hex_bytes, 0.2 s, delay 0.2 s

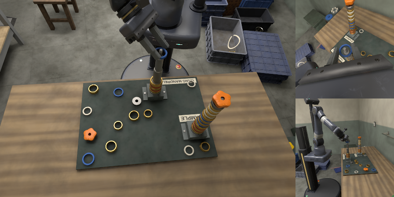R 54 403 379, 65 65 -39, -50 -1 -86, 40. Base. Camera 674, 4 88 47, 100 -4 0

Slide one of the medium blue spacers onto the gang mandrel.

71A7F48CC800800800BA0800800800
